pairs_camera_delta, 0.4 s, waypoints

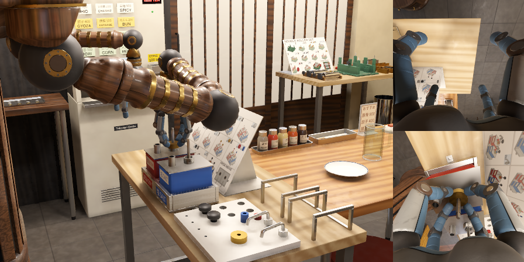R -84 34 1600, 1 96 29, 82 15 -55, 42, tips 0 -30 177, 31 -1 178, 0 32 178, -31 -1 177. L -246 -94 1872, 3 96 28, -93 -7 35, 176, tips 0 98 179, 97 0 179, 0 -98 179, -98 0 179. Base. Camera 639, -2 -96 -29

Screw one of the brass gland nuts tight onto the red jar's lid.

R: position x=+0 y=+0 z=+0 rotation rx=-0.5 ry=-42.0 rz=-12.9 grip=+4 thumb thumb_x=+0 thumb_y=-2 thumb_z=+0 index index_x=+1 index_y=-1 index_z=+0 middle middle_x=+1 middle_y=+2 middle_z=+0 ring ring_x=-2 ring_y=+0 ring_z=+0 | L: position x=+0 y=+0 z=+0 grip=+1 thumb thumb_x=+0 thumb_y=+0 thumb_z=+0 index index_x=+0 index_y=+0 index_z=+0 middle middle_x=+1 middle_y=-1 middle_z=+0 ring ring_x=+0 ring_y=+1 ring_z=+0 | base forward=+0 left=+0 turn_left=+0.0
